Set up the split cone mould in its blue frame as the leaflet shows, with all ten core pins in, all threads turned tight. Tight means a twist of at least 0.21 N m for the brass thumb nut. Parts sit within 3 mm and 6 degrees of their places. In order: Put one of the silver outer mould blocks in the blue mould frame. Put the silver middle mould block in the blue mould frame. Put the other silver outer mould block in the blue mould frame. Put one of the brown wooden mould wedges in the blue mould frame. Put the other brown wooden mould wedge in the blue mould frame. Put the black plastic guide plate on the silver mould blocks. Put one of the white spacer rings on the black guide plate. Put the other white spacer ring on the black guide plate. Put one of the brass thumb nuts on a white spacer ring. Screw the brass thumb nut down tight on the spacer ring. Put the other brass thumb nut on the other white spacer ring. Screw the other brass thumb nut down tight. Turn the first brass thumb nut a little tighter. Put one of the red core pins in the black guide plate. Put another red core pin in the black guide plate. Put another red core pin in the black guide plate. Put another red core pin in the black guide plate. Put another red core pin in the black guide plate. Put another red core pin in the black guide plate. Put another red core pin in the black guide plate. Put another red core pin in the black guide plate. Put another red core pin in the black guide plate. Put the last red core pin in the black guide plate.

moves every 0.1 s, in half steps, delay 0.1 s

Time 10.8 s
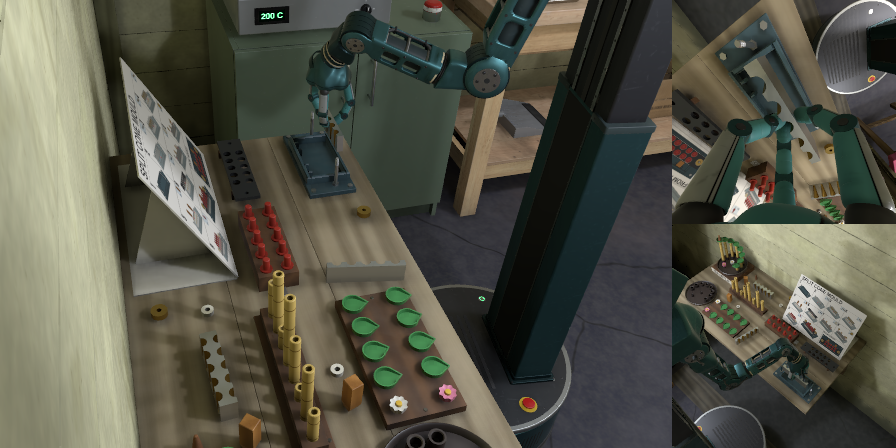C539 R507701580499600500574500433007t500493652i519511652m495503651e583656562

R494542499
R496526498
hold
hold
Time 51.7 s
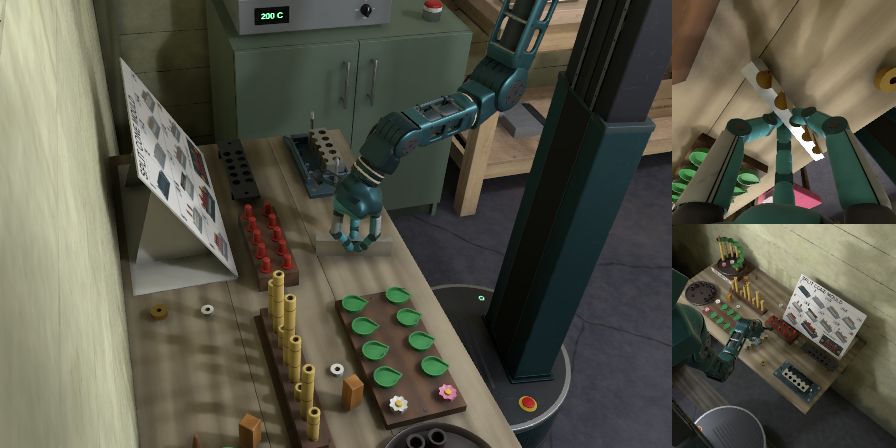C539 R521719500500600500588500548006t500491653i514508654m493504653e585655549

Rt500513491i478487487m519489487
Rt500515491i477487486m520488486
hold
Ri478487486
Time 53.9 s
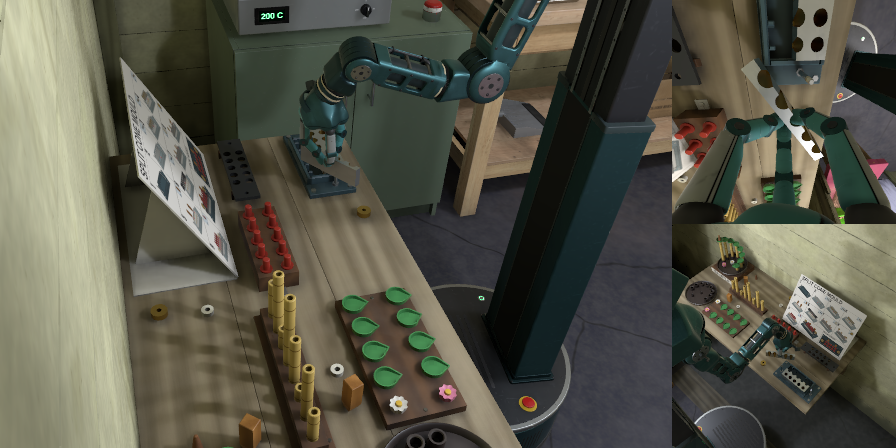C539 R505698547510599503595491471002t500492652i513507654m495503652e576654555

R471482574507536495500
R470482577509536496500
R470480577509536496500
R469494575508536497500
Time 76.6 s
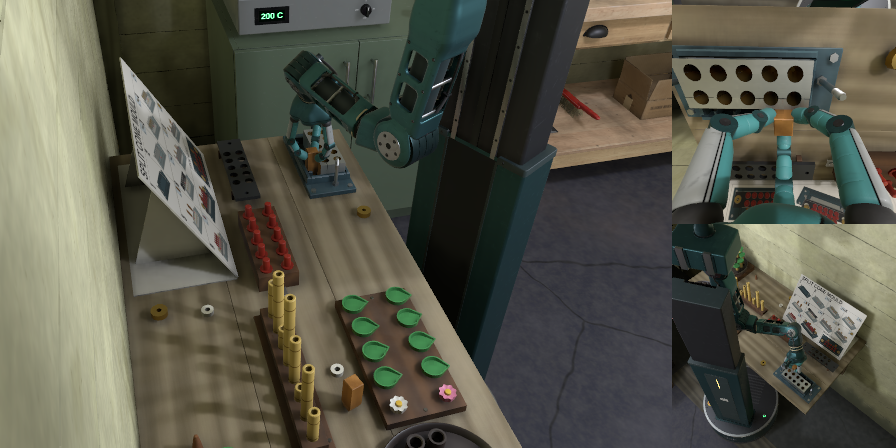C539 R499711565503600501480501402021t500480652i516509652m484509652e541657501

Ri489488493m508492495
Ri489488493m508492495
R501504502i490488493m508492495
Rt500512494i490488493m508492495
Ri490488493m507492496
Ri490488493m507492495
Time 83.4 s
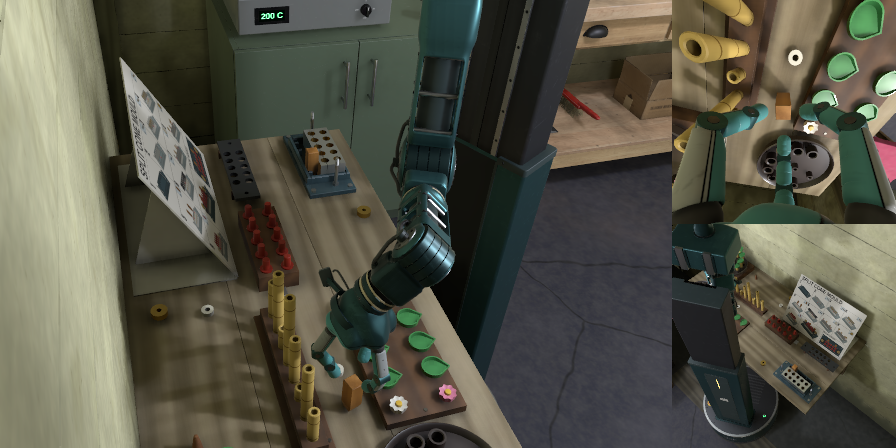C539 R520707413500600500600500508044t500470652i526515652m474515652e548657481

R501536502
R501528502
R501520502
R502510503
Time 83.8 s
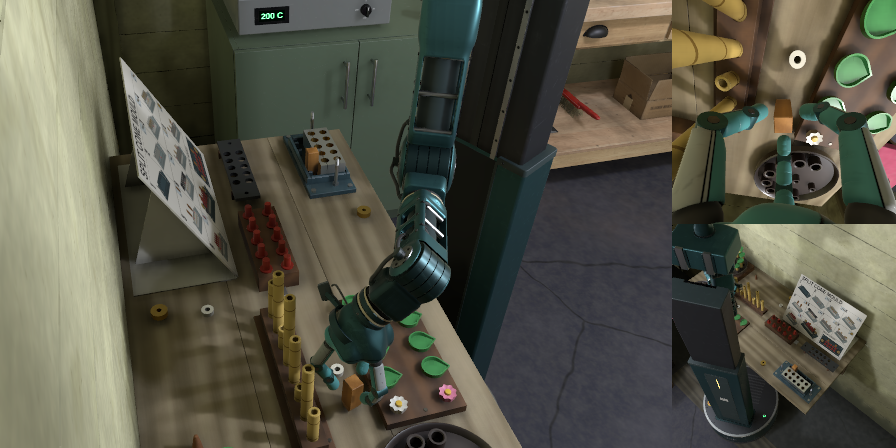C539 R520713413500600500600500508044t500470652i526515652m474515652e548657481

hold
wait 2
Rt500504500i496498500m504498500
hold
Rt500504500i496498500m504498500
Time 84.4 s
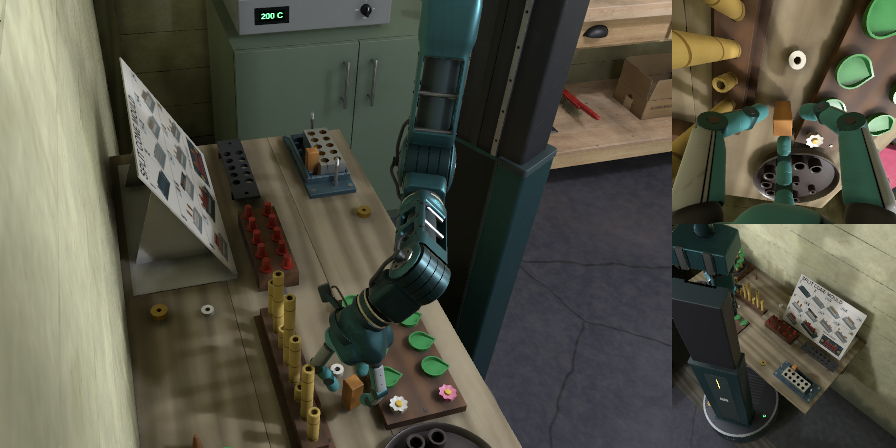C539 R520714413500600500600500508040t500472652i524514652m476514652e548657481

Rt500504500i496498500m504498500
Rt500504500i496498500m504498500
Rt500504500i496498500m504498500
Rt500504500i496497500m504498500
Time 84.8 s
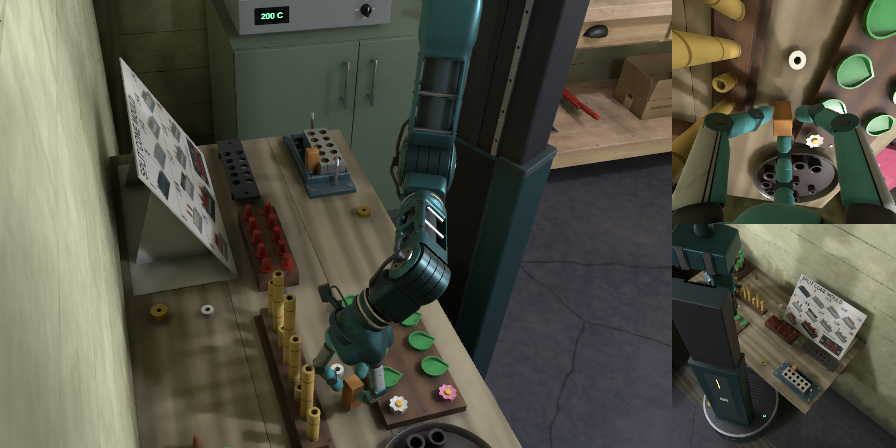C539 R520714413500600500600500508029t500477652i520511652m480511652e548657481

Rt500504500i496497500m504498500
Rt500499500i499500500m504498500
Rt500502499i496498498m503498499
Rt500507497i491495495m507496496
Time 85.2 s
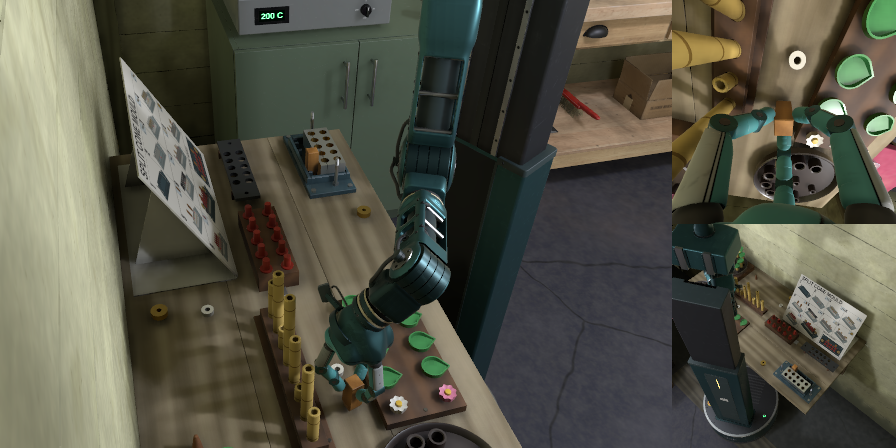C539 R520714413500600500600500508025t500478653i518510653m483510653e548657481

Rt500512495i487492493m511494494
Ri487492493m511493494
hold
hold
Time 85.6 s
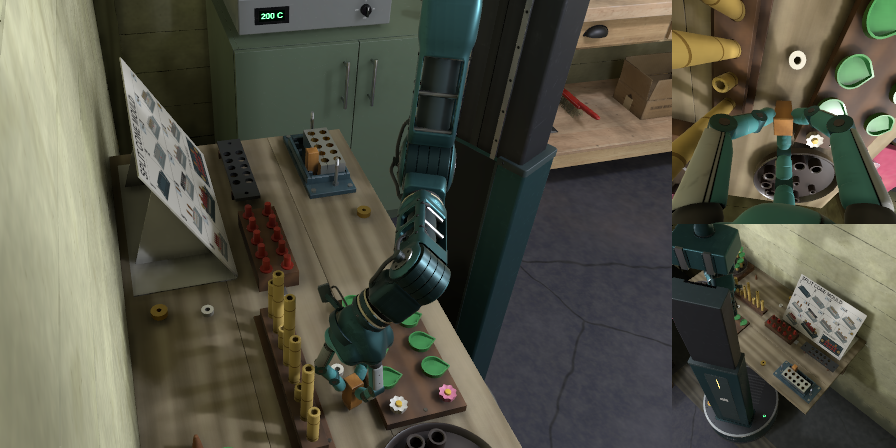C539 R520714413500600500600500508021t500480652i516509652m485509651e548657481

R503482501i488492494m510494495
R503458501i488492494
R501434502
R501418504
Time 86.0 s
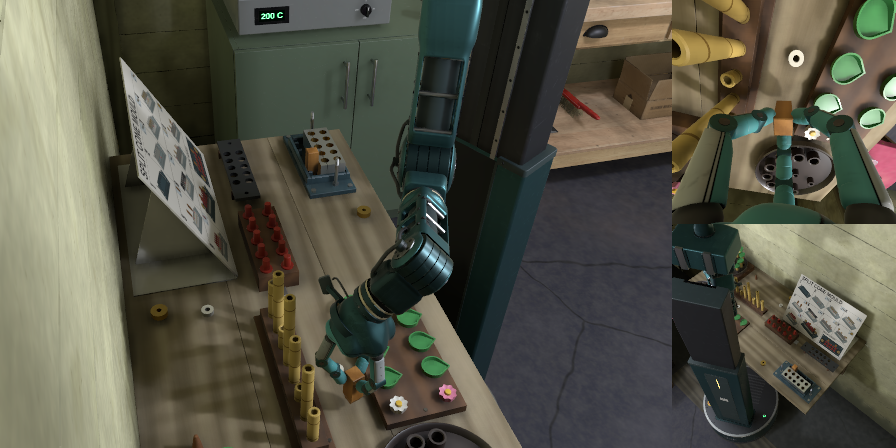C539 R520705413500600500600500508021t500480652i516509652m485509651e548657481

R497408514498508501500i488492494
R492406527497516499500i488491494
R483420549496520501500i488491494m509494495
R473440570495522503500i488491494m509494495
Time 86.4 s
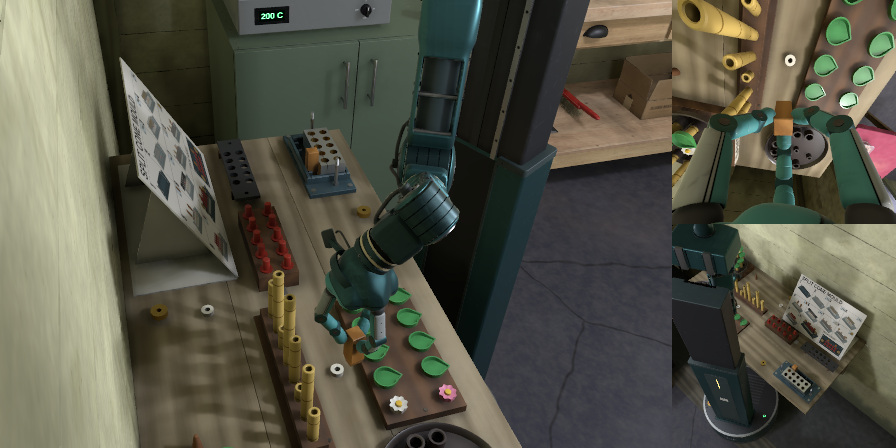C539 R517685418499600497600501499021t500480652i516509652m485509651e547657480

R467468589495526503500i488491494m509494495
R464490596497530502500t500511495i488491493m509494494
R462502597499532503500i489491493m509493495
R462506597501530502500i489491493m509494495
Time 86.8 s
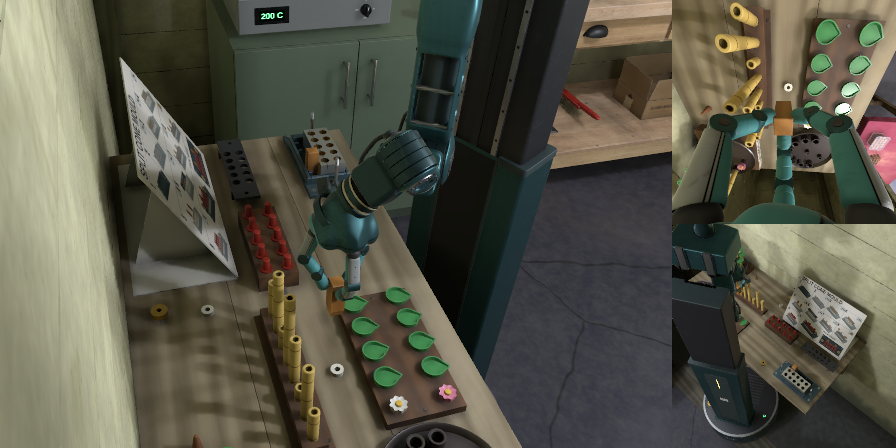C539 R509681438497600494597502477021t500480652i516509652m485509651e549658492

R462508597503530501500i489491493m509494495
R462510597503532501500i489490493m509493495
R464510598504532499500i489490493m509493495
R465508600506532498500i489490493m509493495
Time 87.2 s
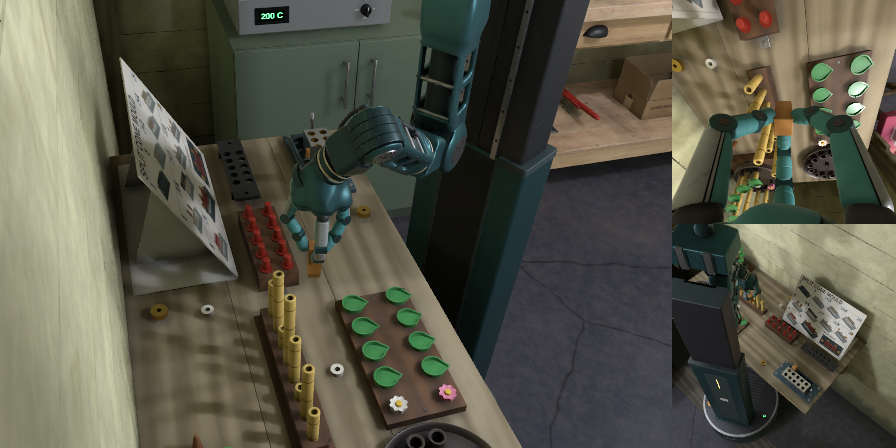C539 R501682459497600497589501454021t500480652i516509652m485509651e555657501

R467508600506532498500i489490494m509493496
R467510600505530497500i489490494m509493496
R471510603505532497500i489490493m509493495
R475510605505532497500i489490494m509493495
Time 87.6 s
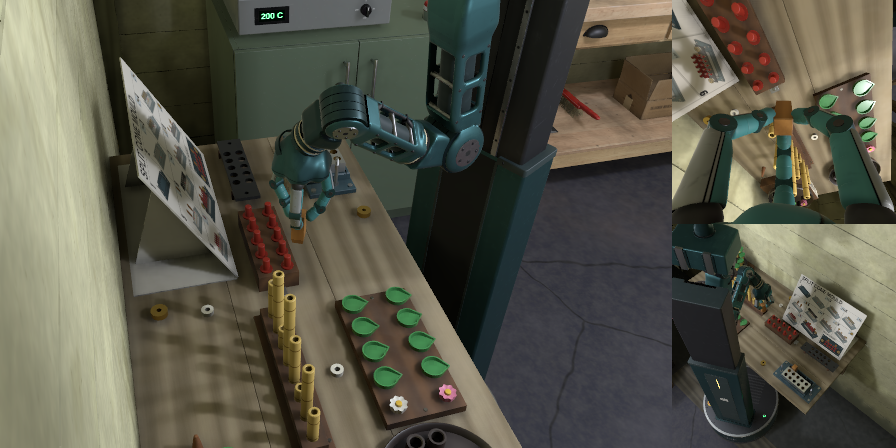C539 R494684481499600500575500434021t500480652i516509652m485509652e561657499

R478510605503530498500i489490494m509493495
R479508607502530499500i489489493m509493495
R482508607503532501500i489489493m508493495
R485510608503532501500i489489493m508493495
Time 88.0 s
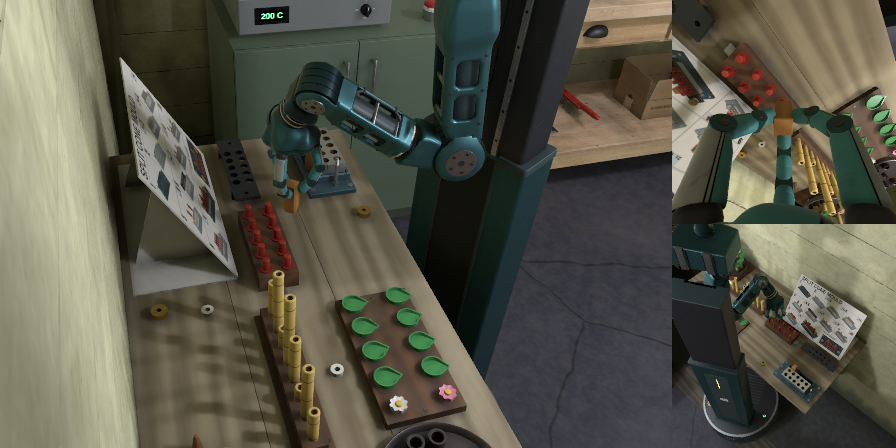C539 R490685504501600501558500418021t500480652i516509652m485509651e560657493

R489510607503532501500i489489493m508493495
R492508608503532501500i489489493m508493495
R496508610503530501500i489489493m508493495
R498508609503530501500i489489493m508493495
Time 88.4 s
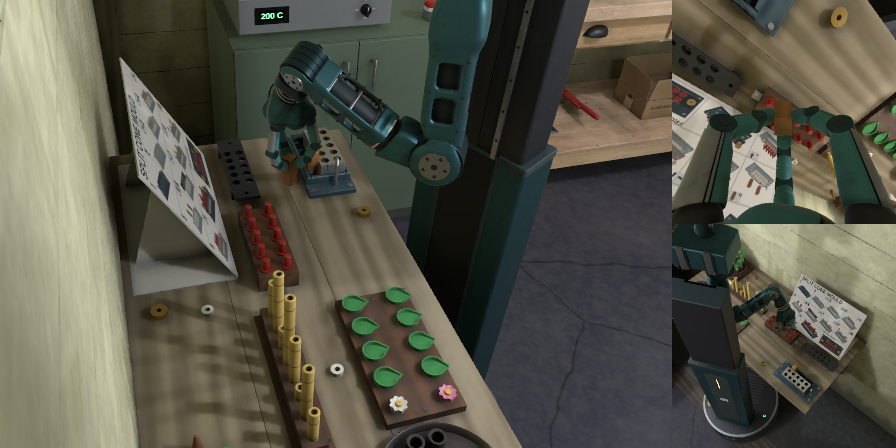C539 R488687527501600501537500407021t500480652i516509652m485509651e551658492

R500508609503532501500i489489493m508493495
R503508610503532501500i490489493m508493495
R505508609503532501500i490489493m508493496
R505508609503532501500t500512495i490489494m508493496
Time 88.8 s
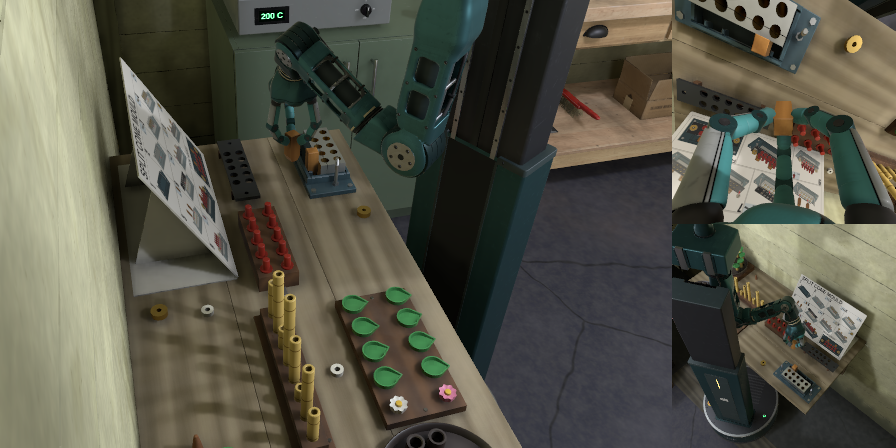C539 R489688550501600501513501401021t500480652i516509652m485509651e541657499

R505508609503530501500i490489494m507493496
R505508609503530501500i490489494m508493496
R505510609503526501500i490489493m508493495
R503512603503522501500i490489493m508493495
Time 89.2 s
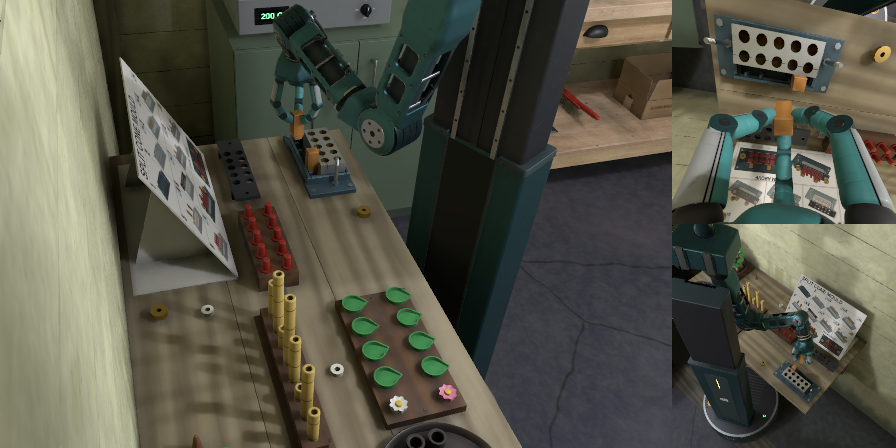C539 R490690574501600502490502400021t500480652i516509652m485509651e532654511

R503526578503518501500i490488493m507493496
R503542549503514501500i490488494m507493496
R502544523i490488494m507493496
R500534507i490488494m507493496
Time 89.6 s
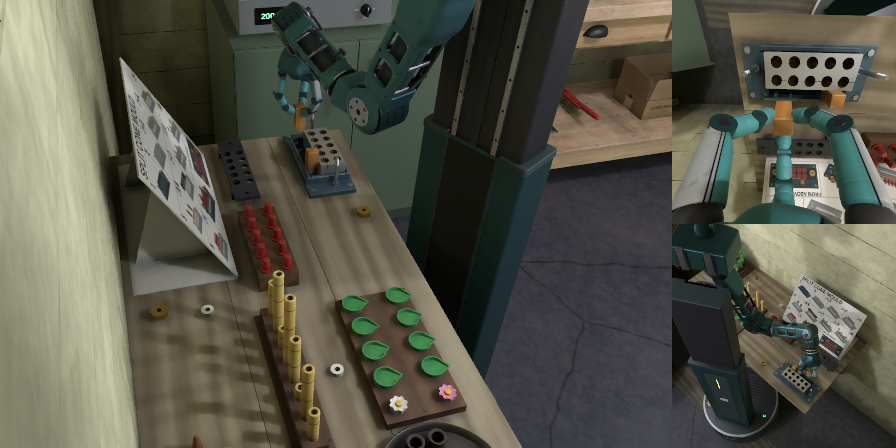C539 R490697586501600502480503402021t500480652i516509652m485509651e529651518

R501520502i490488493m507493496
R503508501500500500500i490488493m507493496
Ri490488493m507493496
R501502502i490488493m507493496
